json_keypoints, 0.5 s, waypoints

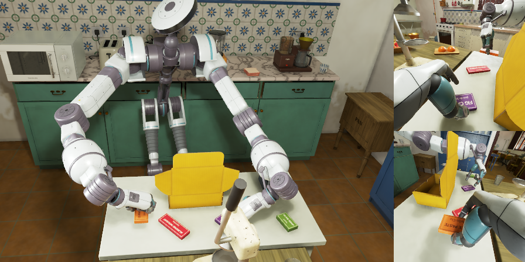R 794 -263 92, -38 10 -92, 28 96 -2, 31, tips 22 21 153, 22 90 155, 9 54 82. L 889 83 68, -46 -32 -83, -55 83 -1, 48, tips 21 -11 153, 22 -105 154, 8 -54 93. Base. Camera 1706 -341 1034, -81 26 -53, 28 96 4
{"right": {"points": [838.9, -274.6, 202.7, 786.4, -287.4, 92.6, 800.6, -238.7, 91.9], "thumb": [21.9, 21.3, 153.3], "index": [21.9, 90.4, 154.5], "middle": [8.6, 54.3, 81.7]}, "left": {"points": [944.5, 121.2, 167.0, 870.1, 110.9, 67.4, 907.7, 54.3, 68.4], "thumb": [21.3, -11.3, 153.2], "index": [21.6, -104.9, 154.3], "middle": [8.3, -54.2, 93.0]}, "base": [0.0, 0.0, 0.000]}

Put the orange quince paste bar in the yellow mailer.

{"right": {"points": [787.9, -300.1, 299.6, 738.1, -285.2, 189.9, 759.8, -256.4, 189.9], "thumb": [22.7, 34.9, 151.4], "index": [23.7, 77.8, 152.5], "middle": [8.6, 55.3, 79.5]}, "left": {"points": [944.1, 120.9, 167.5, 869.8, 110.6, 67.8, 907.3, 54.1, 68.8], "thumb": [21.3, -11.2, 153.2], "middle": [8.3, -54.2, 92.4]}, "base": [0.0, -0.1, 0.000]}
